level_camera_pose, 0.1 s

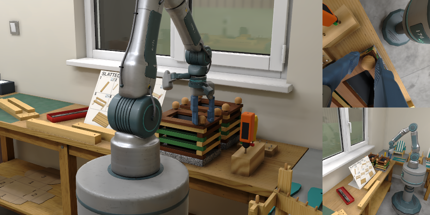R 136 463 1498, 0 100 0, -98 0 -20, 43. Base. Camera 647, 0 27 96, 100 0 0
R534616625500600500402500480043 B500500500

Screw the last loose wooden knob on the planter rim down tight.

R535616622499600499427499432043
